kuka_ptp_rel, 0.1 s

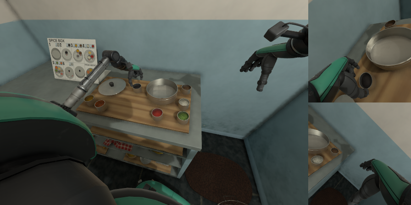R joints 101 39 -84 93 -104 67 -148, 581 -80 255, 0 0 -100, 91 42 0, 96, tips 15 -12 123, 21 106 124, 4 106 125, -13 107 122, -28 104 102. L joints 25 52 -2 87 59 -71 -12, 545 446 91, -1 0 -100, -98 18 1, 46, tips 15 -5 124, 15 -88 125, 6 -44 74, -10 -40 66, -22 -39 59. Torso joints 271. Base. Camera 114 42 505, 57 38 -73, 50 -86 -5

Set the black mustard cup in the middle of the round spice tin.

L: PTP_REL {A1 -0.47, A2 -0.32, A3 -0.08, A4 -0.61, A5 -0.11, A6 0.85, A7 -0.56}
L: GRIP(45.9)
